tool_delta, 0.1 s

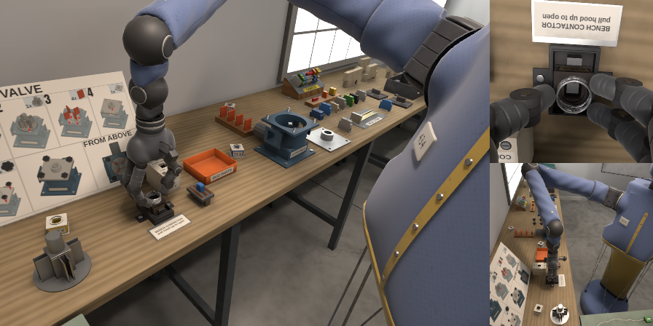R -171 511 631, -1 100 0, -71 0 -70, 31, tips 0 -27 177, 15 27 178, -15 27 178. Base. Camera 1424, 5 54 84, 99 -10 0

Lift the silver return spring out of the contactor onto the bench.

R500500500500500500491t500505500i500497500m500495500 B500500500
